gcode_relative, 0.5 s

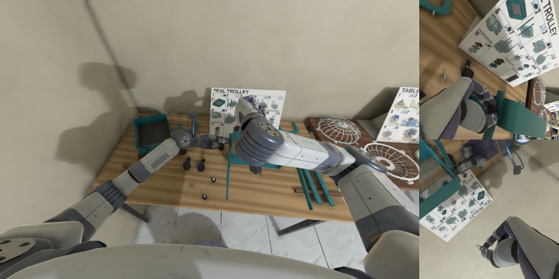R 514 -129 402, 74 -66 -9, 61 73 -31, 0, tips 16 39 124, 17 53 126, 6 44 68, -10 41 61, -21 40 55. L 570 -37 158, -4 -99 -12, -71 -6 70, 14, tips 15 -31 124, 24 -59 125, 6 -60 126, -10 -43 56, -22 -42 51. Base. Head 5 49. Camera 127 7 678, 65 5 -76, 8 -100 0

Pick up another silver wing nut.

T1 G91 G1 X-0.3 Y10.2 Z2.1 A-8.9 B-1.5 C3.4 S0.0
T2 G91 G1 X0.0 Y0.0 Z0.0 A0.0 B0.0 C0.0 S0.0
T2 M100 (thumb) 1.0 0.6 0.1
